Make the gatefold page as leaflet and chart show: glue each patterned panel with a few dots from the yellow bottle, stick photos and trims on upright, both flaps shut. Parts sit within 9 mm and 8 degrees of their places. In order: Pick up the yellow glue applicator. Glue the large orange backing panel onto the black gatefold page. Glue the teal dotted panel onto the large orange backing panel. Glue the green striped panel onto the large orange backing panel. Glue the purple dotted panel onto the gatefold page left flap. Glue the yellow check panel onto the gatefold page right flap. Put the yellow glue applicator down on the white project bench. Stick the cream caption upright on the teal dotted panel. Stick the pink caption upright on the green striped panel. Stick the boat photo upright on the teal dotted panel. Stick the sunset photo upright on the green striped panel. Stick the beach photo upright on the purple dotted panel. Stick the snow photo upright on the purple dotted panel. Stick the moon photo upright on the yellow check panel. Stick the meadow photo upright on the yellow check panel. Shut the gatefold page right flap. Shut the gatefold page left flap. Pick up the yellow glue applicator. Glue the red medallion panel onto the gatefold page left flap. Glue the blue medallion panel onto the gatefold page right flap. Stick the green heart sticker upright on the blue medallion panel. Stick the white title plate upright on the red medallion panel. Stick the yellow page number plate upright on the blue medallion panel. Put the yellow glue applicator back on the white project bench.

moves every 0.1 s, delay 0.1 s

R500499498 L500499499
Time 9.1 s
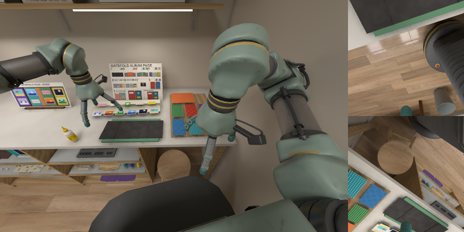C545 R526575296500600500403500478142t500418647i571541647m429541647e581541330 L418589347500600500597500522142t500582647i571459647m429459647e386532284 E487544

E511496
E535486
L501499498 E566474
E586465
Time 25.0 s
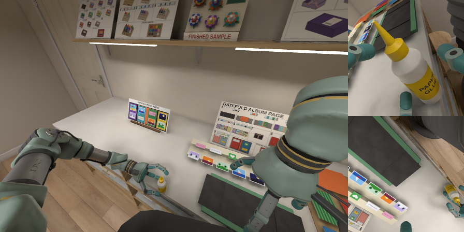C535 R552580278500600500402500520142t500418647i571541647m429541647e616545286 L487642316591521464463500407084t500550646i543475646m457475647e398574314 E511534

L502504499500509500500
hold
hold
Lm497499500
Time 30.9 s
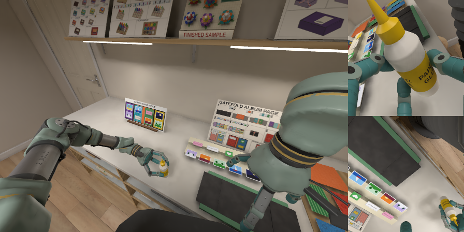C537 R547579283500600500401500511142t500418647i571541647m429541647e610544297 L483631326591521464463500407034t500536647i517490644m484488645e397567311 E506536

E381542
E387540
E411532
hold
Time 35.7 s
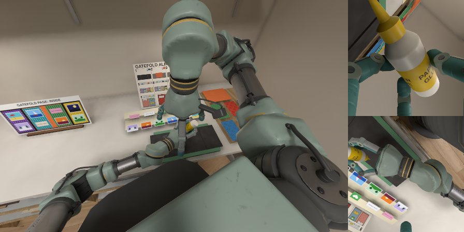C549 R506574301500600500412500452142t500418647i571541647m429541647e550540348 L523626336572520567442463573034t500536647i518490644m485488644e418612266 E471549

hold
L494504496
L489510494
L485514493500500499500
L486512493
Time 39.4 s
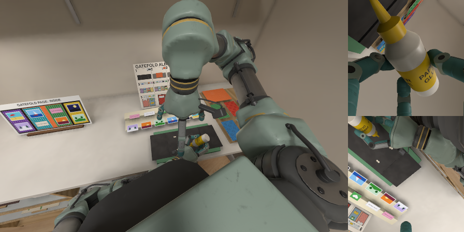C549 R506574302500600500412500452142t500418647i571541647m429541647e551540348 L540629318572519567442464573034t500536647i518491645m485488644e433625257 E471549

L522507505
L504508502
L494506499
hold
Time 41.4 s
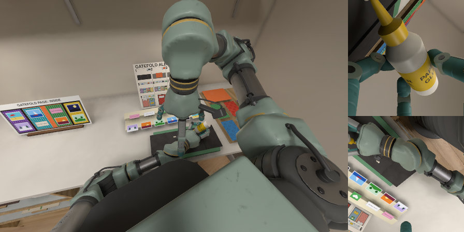C549 R506574302500600500412500452142t500418647i571541647m429541647e550540348 L542632340572519567442463573034t500536647i518491644m485488645e437617268 E471549

L505463499
L503464498
L501475498
L500487498
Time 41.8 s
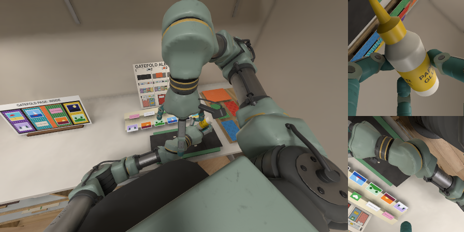C549 R506574301500600500412500452142t500418647i571541647m429541647e550540348 L543620340572519567442464573034t500536647i518491645m485488645e436612273 E471549

hold
hold
hold
R499489503491493505500t500504500i497498500m503498500 L488494499499498499500
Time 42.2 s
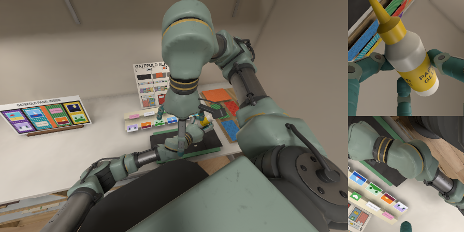C549 R506574301500600500412500452142t500418647i571541647m429541647e550540348 L543619340572519567442464573034t500536647i518491645m485488645e436611273 E471549

R498479507483485511500t500512500i490494500m510494500 L474489501498496498500
R498472512476481518500i490494500m510494500 L457485502497493497500
R498471514474480522500t500510499i491495499m509495499 L446483503496491496500
R497471516474482526500t500507499i491495499m509495499 L436483502496489496500e454495486
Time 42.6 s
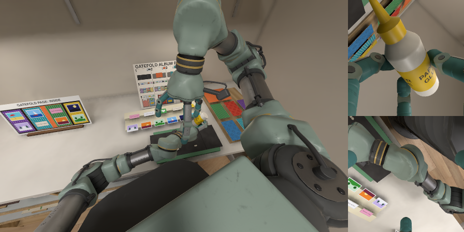C549 R505566305485595472426470439122t500430647i560534647m440534647e566547347 L530615341567519571436468570034t500536647i518491645m485488645e426611271 E471549

R497470517475485528500t500506500i490495500m510495500 L431482501496488496500
R497470520477488531500t500505500i489494500m511494500 L429483498496488496500
R499469523478491532500t500506500i489494500m511494500 L429483497497488496500
R501468527479495534500t500507500i490494500m510494500 L430485496497488497500
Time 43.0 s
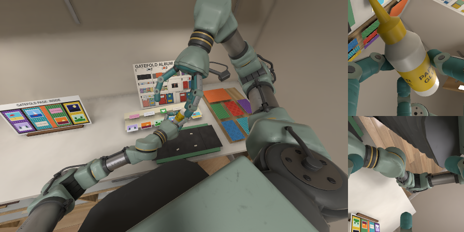C549 R504554312460571442456429445099t500438646i548528647m452528647e578560343 L504609341557520580424475561034t500536647i518491645m485488645e409609263 E471549

R502468530480499535500t500508500i490494500m510494500e516535488 L430486495498488498500
R504468534482502536500t500509500i490494500m510494500e511537488 L430487494499488499500
R505469537483506536500t500509500i490494500m510494500e506538488 L429488492499489499500
R507470542483509535500t500509500i490494500m510494500 L429489490499489499500
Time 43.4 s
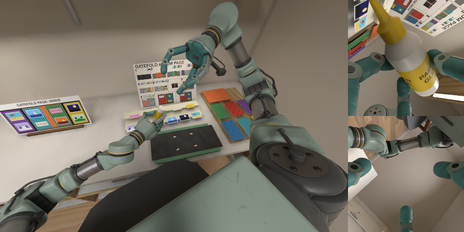C549 R504542324436531430494407465074t500448646i536521647m464521647e583573338 L478605340545521587416478549034t500536647i518491645m485488645e393605252 E471549

R509472545484513534500t500511500i490494500m510494500 L430489489500489499500
R512475550485517533500t500512500i490494500m510494500 L430490487500489500500
R516477553485520532500t500512500i490494500m510494500 L430490486501489501500
R520481557486523531500t500512500i496497500m504497500 L430490484501489502500
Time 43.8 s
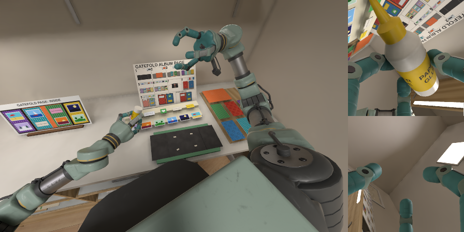C549 R508531343419486443529406481047t500462646i525514647m475514647e585586333 L452602336533522592410479537034t500536647i518491645m485488645e380599237 E471549

R523485560486525529500t500512500i496498500m504498500 L431491483501490502500
R525491562486528526500t500503500e489535486 L431491482502490503500
R528495563486529523500t500503499i491495497m509495497e487534486 L431492481502490504500
R531500563486531520500t500503500i499499500m501499500e488531485 L431493479502490505500
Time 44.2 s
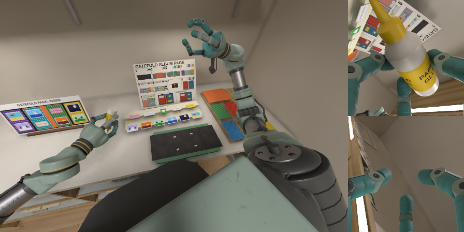C549 R517526367416451477554417482035t500471646i520512646m480512646e582598328 L427599330520521596406475525034t500536647i518491645m485488645e370592219 E471549

R533504562486531517500t500505499i496497498m504497498e489526486 L432493478502491505500
R535510560485532514500t500510497i490494495m510494495e491523486 L435494477502492506500
R536514558485531511500t500500501i501501500m499501500e493520487 L439495478502492506500
R538519555484531509500t500503499i497498499m503498499e496517487 L449498481502494506500
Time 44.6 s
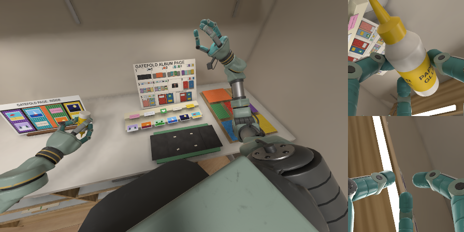C549 R531529392426435520560424473018t500478645i513507643m487507643e580607322 L402597323508520598406468514034t500536647i518491645m485488645e366583202 E471549

R540522553484531507500t500498502i508505504m492505504e498513489 L462500485501495505500
R541527551483530505500t500499501 L478500491
R542530549482529503500
R542534546481528501500
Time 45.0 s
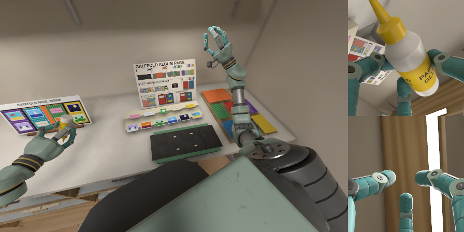C549 R546540413446439558554422468031t500476647i520512647m480512647e581611318 L391598319503519598407463510034t500536647i518491645m485488645e365580195 E471549

R543536542481528500500
R543539538480526499500
R543541535479525498500
R543543531478524496500
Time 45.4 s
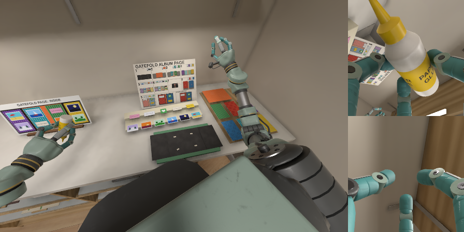C549 R562555429469457585543414473032t500476647i521512647m479512647e595605314 L392598319503519598407464510034t500536647i518491645m485488645e365580195 E471549

R545547528477523495500
R547551525476522494500
R547553522474521494500 L499499499
R545554518473519494500
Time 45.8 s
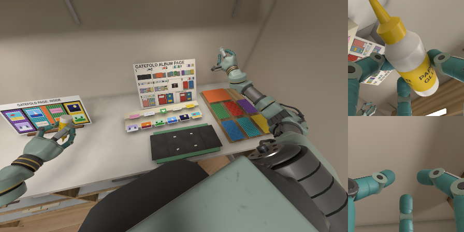C549 R579574439493486599531406489032t500476647i521512647m479512647e609584316 L391598319503519598407463510034t500536647i518491645m485488645e365580196 E471549

R544556513472517494500
R542558509471515495500
R541558506470513495500
R539559503469511496500
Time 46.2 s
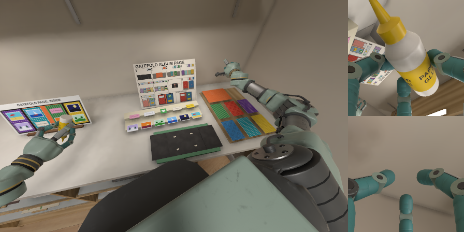C549 R596596444514521597524405517032t500476647i521512647m479512647e609576320 L391598319503519598407463510034t500536647i518491645m485488645e365580195 E471549

R537560499469510497500
R534561496469508498500
R531559493469506498500
R526551492473503499500
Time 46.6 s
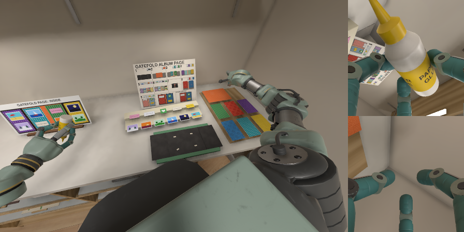C549 R610620443525555580524417549032t500476647i521512647m479512647e602575327 L391598319503519598407463510034t500536647i518491645m485488645e365580195 E471549

R519541492478502500500
R510525494487501500500
hold
hold
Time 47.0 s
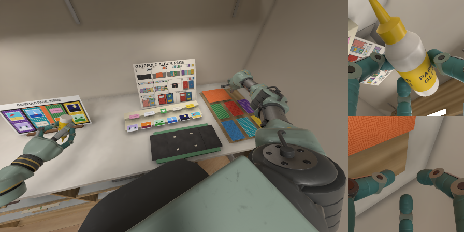C549 R615632441526569567525428565032t500476647i521512647m479512647e593577333 L391598319503519598407464510034t500536647i518491645m485488645e365580195 E471549

R501497497
hold
R500500497
R500511498
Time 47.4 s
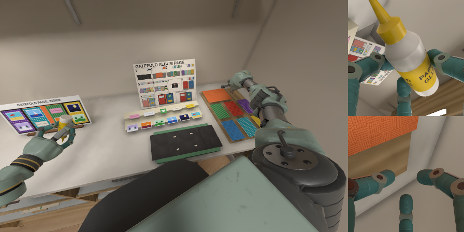C549 R616632441526569567525428565032t500476647i521512647m479512647e593577333 L391598319503519598407463510034t500536647i518491645m485488645e365580195 E471549

R499523497
R498525496
R495519496
R490509494
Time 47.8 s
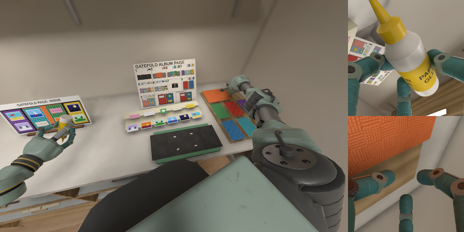C549 R615641441526569567525428565032t500476647i521512647m479512647e588580334 L391598319503519598407464510034t500536647i518491645m485488645e365580195 E471549

R485502492
R484498489
R484497488e516497492
R488498486
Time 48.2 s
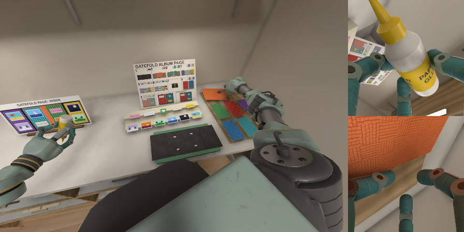C549 R609641438527569567525428565032t500476647i521512647m479512647e594581330 L391598319503519598407463510034t500536647i518491645m485488645e365580195 E471549

R491499483500500501500
R494499481
R494498481
R491498483
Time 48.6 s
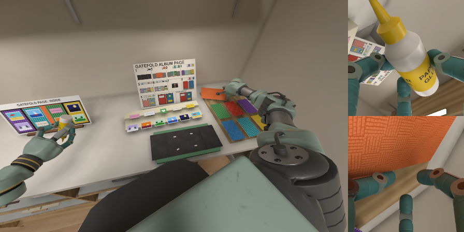C549 R607641431526569567526428564031t500478646i521512647m479512647e601579326 L391598319503519598407463510034t500536647i518491645m485488645e365580195 E471549

R488499486
R490499491t500497501
R495498495t500496501
R499493498
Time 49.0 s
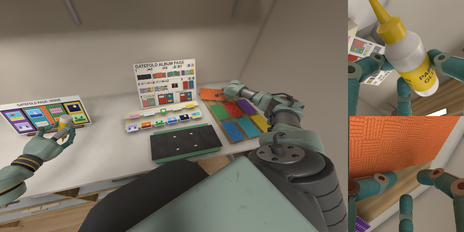C549 R604641429526569567525428565030t500479646i521512647m479512647e604578324 L391598319503519598407464510034t500536647i518491645m485488645e365580196 E471549

R501488499t500495502
R501481499
R500476499t500499501
R499474498t500501500
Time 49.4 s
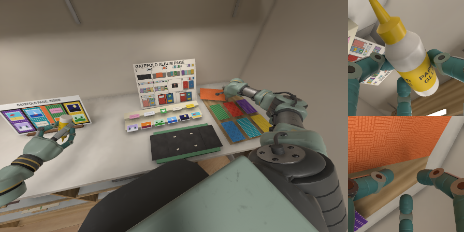C549 R604636429526570567526428565033t500474648i521512647m479512647e606576323 L391598319503519598407463510034t500536647i518491645m485488645e365580195 E471549

R499476498t500502499
R499483498
R499491499
hold
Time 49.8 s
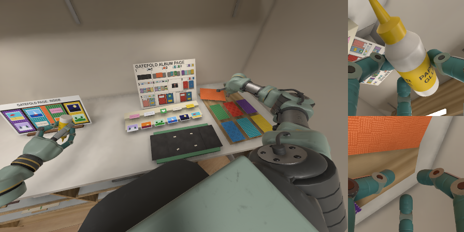C549 R604630429526570567526428565032t500476647i521512647m479512647e607573323 L391598319503519598407463510034t500536647i518491645m485488645e365580195 E471549

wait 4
R500497498
R500497497
R500497497
hold
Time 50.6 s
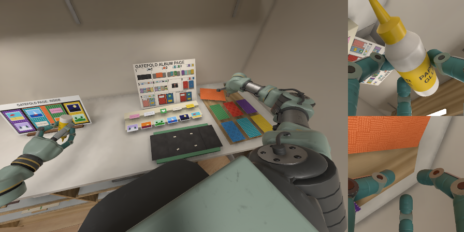C549 R604630429526570567526428565032t500476647i521512647m479512647e608573322 L391598319503519598407463510034t500536647i518491645m485488645e365580195 E471549

hold
R494487497500499500500
R485478495500498500500
R468475491501495500500
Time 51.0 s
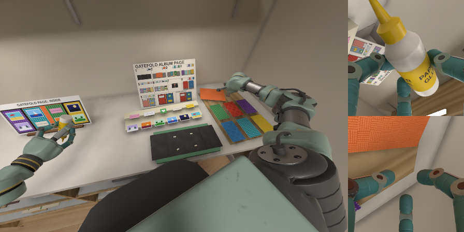C549 R601626428525570567525428565032t500476647i521512647m479512647e608571322 L391598319503519598407463510034t500536647i518491645m485488645e365580195 E471549

R452483487501492500500
R441490484501490500500
R437496483501489500500
R435501483501489500500
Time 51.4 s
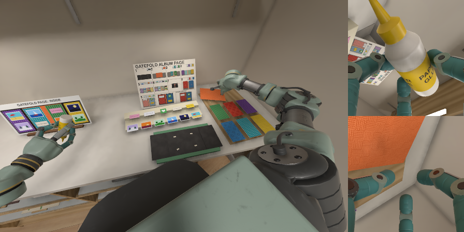C549 R580623423516569571516427567032t500476647i521512647m479512647e609571322 L391598319503519598407464510034t500536647i518491645m485488645e365580196 E471549

R437505484501490499500e486511509
R442510485502491500500
R451513487502492500500
R465519490
